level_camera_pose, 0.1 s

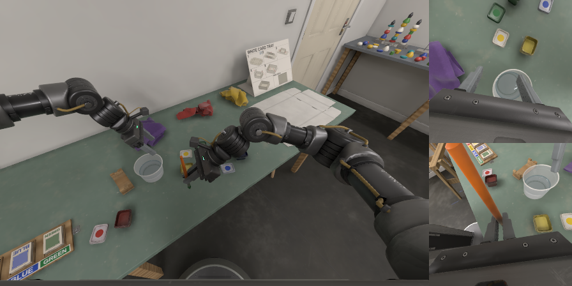R -93 490 280, -71 68 -19, -26 1 97, 10. L -261 508 445, 39 91 13, 31 0 -95, 74. Base. Head 0 48. Camera 641, 0 74 67, 100 0 0
R477623320429568481474501597010 L435627361539591513531500405074 B500500500 E500500

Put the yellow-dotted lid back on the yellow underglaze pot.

R477623320429568481474500597000 B507500445
